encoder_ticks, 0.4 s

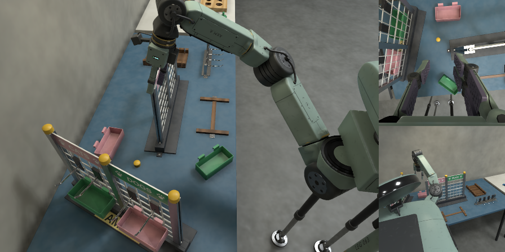R joints 58 119 -66 65 -73 106 26, 774 -169 415, 26 3 -96, -13 -99 -7, 44. Torso joints 586. Base. Camera 586 444 931, 8 -66 -75, -99 -13 0
2712,3405,1293,2792,1221,3259,2344,44,586,0,0,2048

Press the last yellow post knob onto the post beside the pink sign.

2715,3364,1264,2874,1201,3207,2405,44,586,0,0,2048
